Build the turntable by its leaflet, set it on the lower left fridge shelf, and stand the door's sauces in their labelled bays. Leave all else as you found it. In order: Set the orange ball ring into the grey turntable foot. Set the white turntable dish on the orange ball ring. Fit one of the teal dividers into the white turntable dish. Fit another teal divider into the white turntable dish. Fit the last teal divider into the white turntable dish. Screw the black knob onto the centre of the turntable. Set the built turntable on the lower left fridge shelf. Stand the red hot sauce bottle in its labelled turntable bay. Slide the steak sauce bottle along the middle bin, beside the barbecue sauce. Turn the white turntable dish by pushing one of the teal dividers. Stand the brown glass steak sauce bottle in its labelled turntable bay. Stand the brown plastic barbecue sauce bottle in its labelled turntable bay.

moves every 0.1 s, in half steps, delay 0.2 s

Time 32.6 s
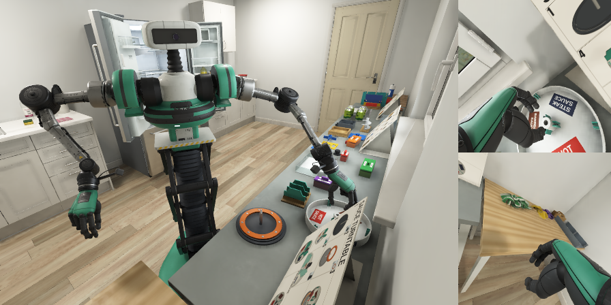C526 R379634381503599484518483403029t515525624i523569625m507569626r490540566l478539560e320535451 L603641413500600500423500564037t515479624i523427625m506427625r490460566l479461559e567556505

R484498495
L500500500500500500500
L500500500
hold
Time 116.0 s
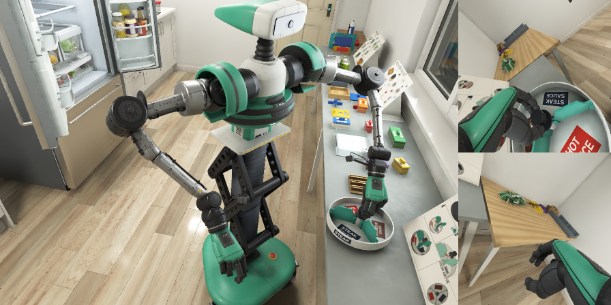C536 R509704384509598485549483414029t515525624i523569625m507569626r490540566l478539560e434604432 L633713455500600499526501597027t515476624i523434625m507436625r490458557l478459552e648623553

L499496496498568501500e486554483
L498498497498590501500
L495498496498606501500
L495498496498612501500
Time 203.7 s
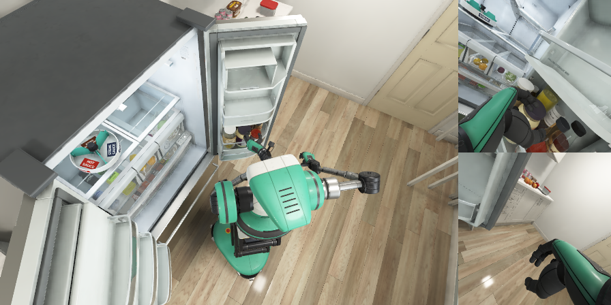C561 R642869445500598517501483598029t515525624i523569625m507569626r490540566l478539560e682769365 L549792449516528595599500484044t515483625i524424625m506424625r490460566l479461560e505834377

L519508559e489462548
L519508556498500499500e496462543
L516510549498498499500e501464537
L515510545497498500500e502466533
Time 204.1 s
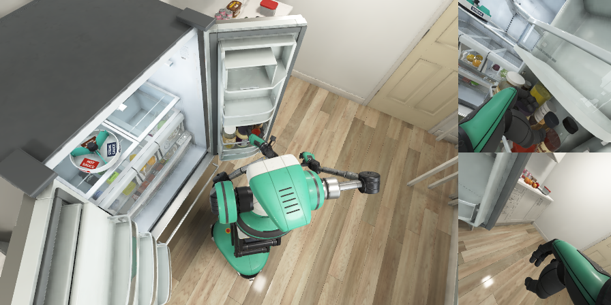C561 R642870445500598517501483598029t515525624i523569625m507569626r490540566l478539560e682769365 L554793460516526595599500483044t515483625i524424625m506424625r490460566l479461560e502828386

L510508542e500470528
L506506531498500499500e498476522
L504504521e497482513
L501502511e498490506
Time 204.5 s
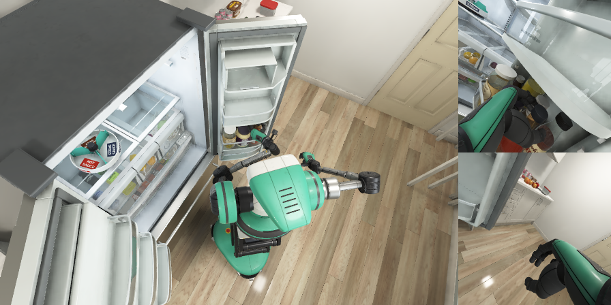C561 R642870445500598517501483598029t515525624i523569625m507569626r490540566l478539560e682769365 L557795470515527595599500484044t515483625i524424625m506424625r490460566l479461560e503820393

hold
Li500499500
hold
Lt500497500i500502500m500503500
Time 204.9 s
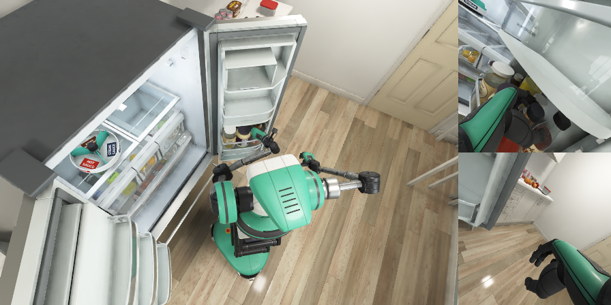C561 R642869445500598517501483598029t515525624i523569625m507569626r490540566l478539560e682769365 L557796472515528595599500484044t515483625i524425625m506424625r490460566l479461560e502818395

Lt500494500i500504500m500505500
Li500504500m500505500
Lt500495499i500504500m500505500
Lt500495499i500504500m500505500
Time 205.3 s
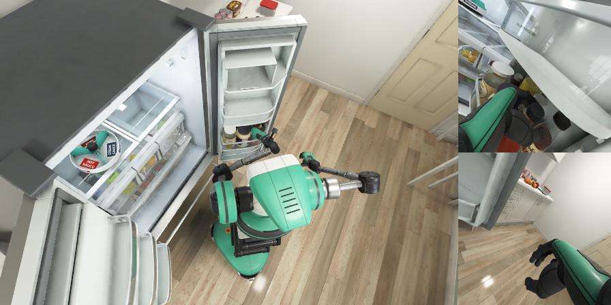C561 R642870445500598517501483598029t515525624i523569625m507569626r490540566l478539560e682769365 L557796472515528595599500484036t515479625i524427625m506428625r490460566l479461560e502818395

Lt500496500i500504500m500505500
Lt500497500i500504500m500505500
Lt500497500i500504500m500505500
Lt500496500i500504500m500505500
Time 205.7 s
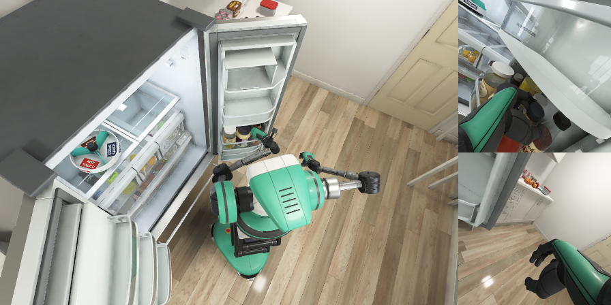C561 R642869445500598517501483598029t515525624i523569625m507569626r490540566l478539560e682769365 L557796472515528595599500484025t515473624i524432625m506434625r490460566l479461560e502818395

Li500504500m500505500
Lt500496500i500504500m500505500
Lt499496500i500504500m500505500
Lt499496500i500504500m500505500
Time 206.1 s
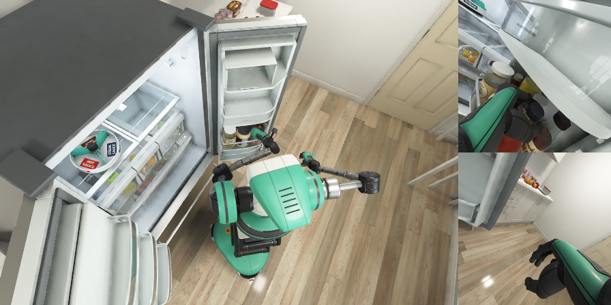C561 R642869445500598517501483598029t515525624i523569625m507569626r490540566l478539560e682769365 L557796472515528595599500484016t516469624i524437625m506440625r490460566l479461560e502818395

Lt500496500i500504500m500505500
Lt500501500i500504500m500505500
Li500505500
Li500505500
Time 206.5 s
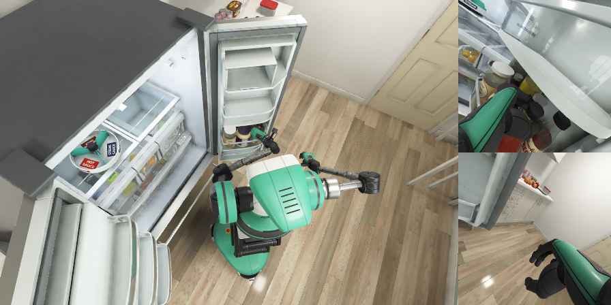C561 R642869445500598517501483598029t515525624i523569625m507569626r490540566l478539560e682769365 L557796472515528595599500484006t515466625i524442625m506447626r490460566l479461560e502818395

Li500505500
Lt501491498i499502499m500503498r500500499l500500499
Lt502480494i498507497m500508496r500500497l500500498
L500498500t503472489i497512494m499512493l501500497
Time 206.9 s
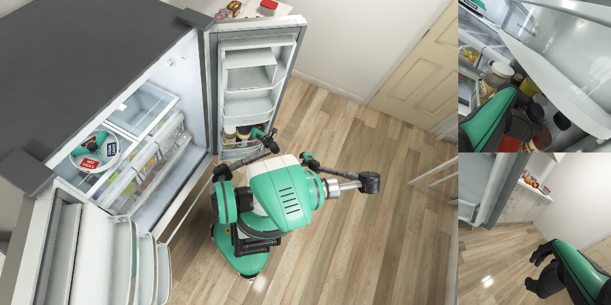C561 R642869445500598517501483598029t515525624i523569625m507569626r490540566l478539560e682769365 L557796472515528595599500484006t515469625i524446626m506449625r490460566l479461560e502818395

L501486498503500500500t503474488i497514493m499511493r500500497e496486512
L504474495504500501500t502476489i497514493r500500497l501499497e492474522
L508472494507500501500t503477490i497512495r500500497e494472521
L509478492510500500500i497510497r500500497l500500498e494480513
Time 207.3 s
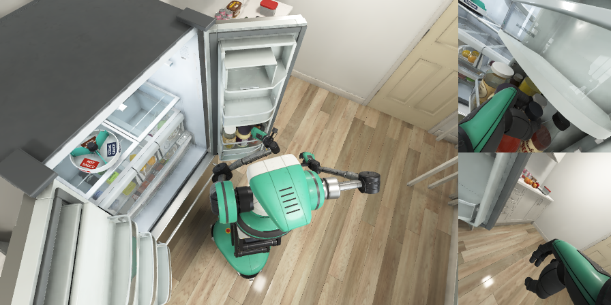C561 R642870445500598517501483598029t515525624i523569625m507569626r490540566l478539560e682769365 L557795472515527595599500484000t515460622i524449623m505454623r490460562l479461557e502817395

L512484489516502503500m500509495r500499497l500500498e491482511
L514488486520502504500e491488508
L514490486520500504500i497514493r500499498l500499498
L513490484520500504500e504508495
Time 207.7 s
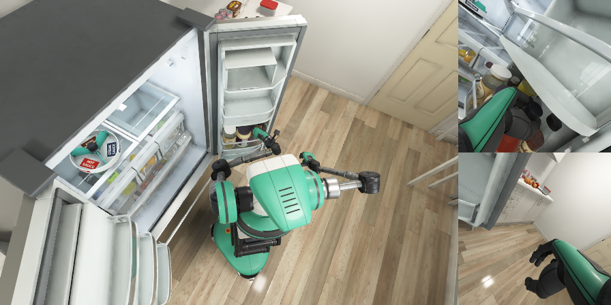C561 R642870445500598517501483598029t515525624i523569625m507569626r490540566l478539560e682769365 L559791470516518597599503484000t515461622i524447625m505454622r490459558l479460553e500812399

L512490482519500505500i496512494r500499498
L511488480521500506500i496509496m499507496l500499499
L509486479521500506500
L509488479519500508500
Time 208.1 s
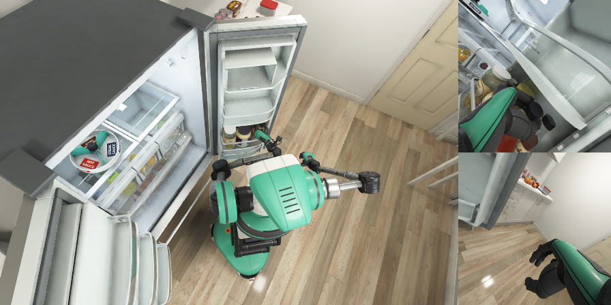C561 R642870445500598517501483598029t515525624i523569625m507569626r490540566l478539560e682769365 L562789467515504599598508484000t515461622i523449623m506455622r490458556l478459552e500813398

L511488478519498508500
L509488476519498508500
L510486475518500510500
L511484473517500511500
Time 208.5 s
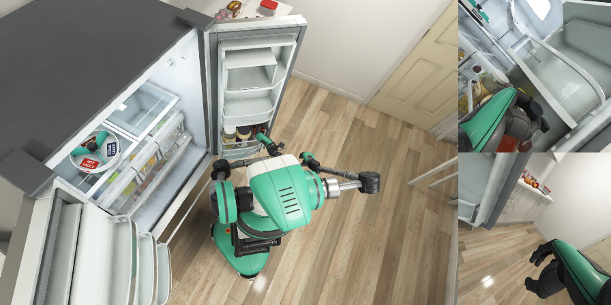C561 R642870445500598517501483598029t515525624i523569625m507569626r490540566l478539560e682769365 L564786462515490598598515487000t516461622i523448623m506455622r490458556l478458551e500813399

L511480473514500509500e506510492
L511478473511500506500e509520486
L509474476506502505500
L508468478503502505500
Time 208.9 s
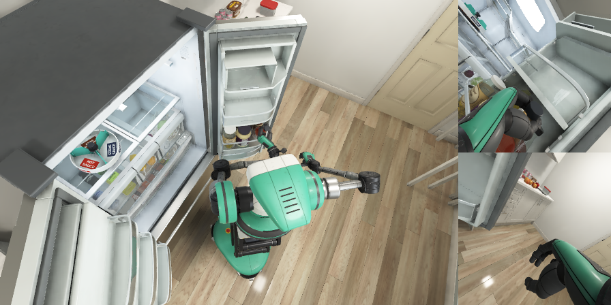C561 R642869445500598517501483598029t515525624i523569625m507569626r490540566l478539560e682769365 L567782457516480597597522489000t516461622i523448624m506455622r490458555l478458551e501813398

L506458477502502504500
L507452472499504502500t501477490i497511495r499499500
L506444461494506501500
L502442453493508499500
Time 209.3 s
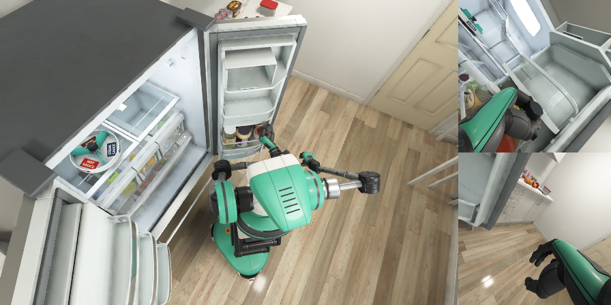C561 R642870445500598517501483598029t515525624i523569625m507569626r490540566l478539560e682769365 L568775451518479596596525488000t516461622i523448624m506455622r490458556l478458551e502813398

L501462467
L500486487
L500498500500500500500
hold
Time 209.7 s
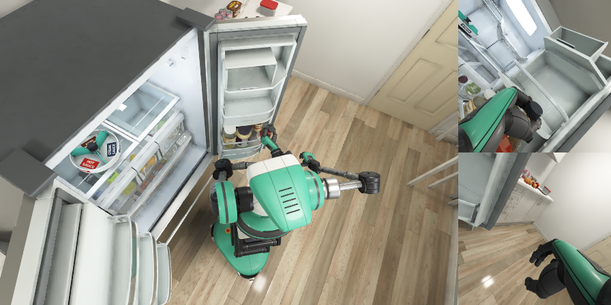C561 R642869445500598517501483598029t515525624i523569625m507569626r490540566l478539560e682769365 L569767444521484596596524483000t516461622i521448623m506456622r490457555l478458551e503812399

hold
L485476477495500503500t500477491i499512496m499507496
L466454457487500507500e495510493
L437446454481492510500e497528482
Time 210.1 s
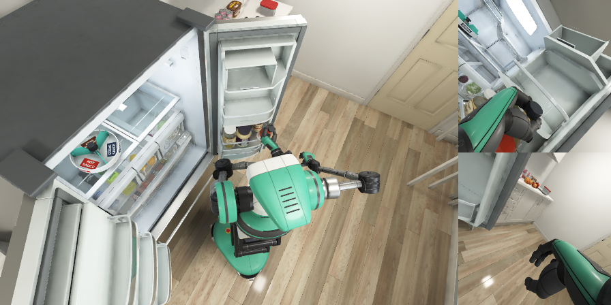C561 R642870445500598517501483598029t515525624i523569625m507569626r490540566l478539560e682769365 L569767444521485596595524483000t516461622i521448623m506456622r490457555l478458551e504812399

L415452465481484513500e499534476
L404466479483478515500e491532477
L401478489483476515500e484528479
L404486491486476511500e485530475
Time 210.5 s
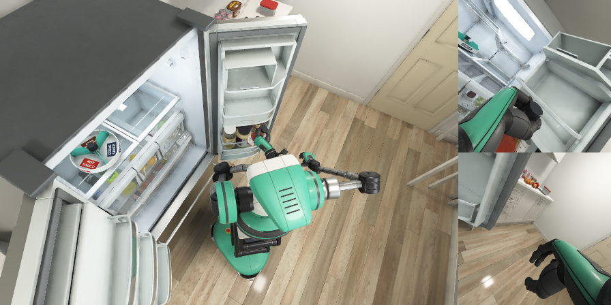C561 R642869445500598517501483598029t515525624i523569625m507569626r490540566l478539560e682769365 L554757436515499599595529486000t515461623i522447624m504456622r490457555l478458551e503816396

L405488493487476510500e497538466
L401488492488474508500t500477490m500507495e499536466
L395484492491472505500e500530472
L390476498495470503500e490514487
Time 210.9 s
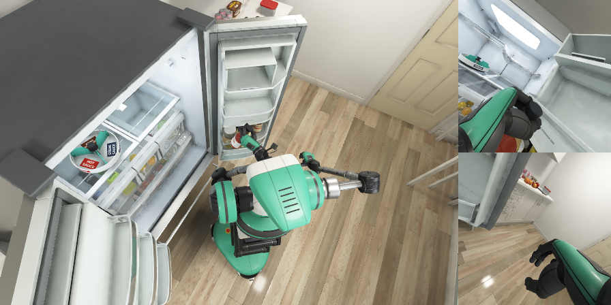C561 R642870445500598517501483598029t515525624i523569625m507569626r490540566l478539560e682769365 L532755435498512599594535498000t515461623i522447624m505456622r490457556l478458551e501823390

L388470504499466502500e476496504
L388466507501466498500e469486513
L388466507504466495500e467482515
L388470504506468492500e464484512
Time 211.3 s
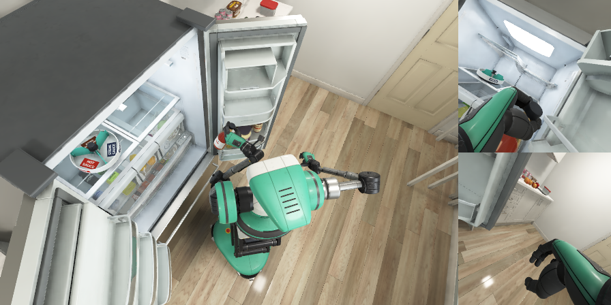C561 R642869445500598517501483598029t515525624i523569625m507569626r490540566l478539560e682769365 L507750435475515596592536518000t515461623i522447624m506457622r490457556l478458551e498826387

L387472496508470491500e464486509
L386474487506474489500e465486505
L386476482506476489500t498478490e463488504
L385476476505478491500e463488501
